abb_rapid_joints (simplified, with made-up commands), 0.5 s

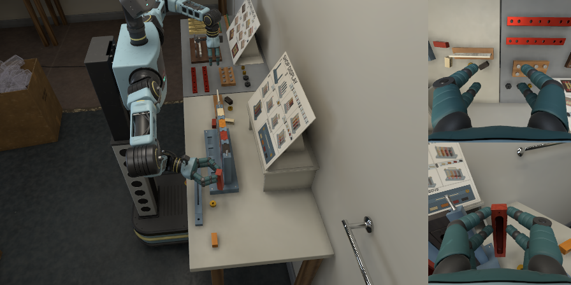R joints 21 88 -107 132 -69 -99 -122, 297 -393 182, 93 -35 -7, -36 -91 -19, 21, tips 19 -19 130, 19 18 130, -19 18 130, -19 -19 130. L joints 110 86 -112 130 90 -87 -46, 354 319 240, -1 0 -100, 0 100 0, 69, tips 18 43 131, 19 -43 131, -19 -43 131, -19 43 131. Torso joints 784. Base. Camera 261 -1155 1180, 3 68 -73, 100 -9 -4
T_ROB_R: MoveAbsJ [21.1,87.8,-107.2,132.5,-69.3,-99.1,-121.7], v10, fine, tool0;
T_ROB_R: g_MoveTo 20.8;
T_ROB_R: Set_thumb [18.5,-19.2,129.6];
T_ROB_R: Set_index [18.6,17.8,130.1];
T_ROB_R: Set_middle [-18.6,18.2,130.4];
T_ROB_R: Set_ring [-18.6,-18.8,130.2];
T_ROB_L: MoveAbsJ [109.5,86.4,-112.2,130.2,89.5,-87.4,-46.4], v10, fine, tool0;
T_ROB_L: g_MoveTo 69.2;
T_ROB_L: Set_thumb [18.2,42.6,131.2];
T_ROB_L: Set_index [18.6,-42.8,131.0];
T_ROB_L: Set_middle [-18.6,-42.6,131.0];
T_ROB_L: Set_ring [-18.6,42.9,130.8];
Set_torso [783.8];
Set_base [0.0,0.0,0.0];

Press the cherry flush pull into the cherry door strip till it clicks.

T_ROB_R: MoveAbsJ [22.9,71.2,-119.1,127.7,-92.2,-99.1,-144.9], v300, fine, tool0;
T_ROB_R: g_MoveTo 6.0;
T_ROB_R: Set_thumb [18.5,-3.7,123.1];
T_ROB_R: Set_index [18.6,-7.5,118.1];
T_ROB_R: Set_middle [-18.6,-7.5,118.0];
T_ROB_R: Set_ring [-18.6,6.5,118.6];
T_ROB_L: MoveAbsJ [109.5,86.3,-112.2,130.1,89.5,-87.4,-46.4], v10, fine, tool0;
T_ROB_L: g_MoveTo 69.1;
T_ROB_L: Set_thumb [18.2,43.3,131.2];
T_ROB_L: Set_index [18.6,-42.7,131.0];
T_ROB_L: Set_middle [-18.6,-42.5,131.0];
T_ROB_L: Set_ring [-18.6,43.5,130.7];
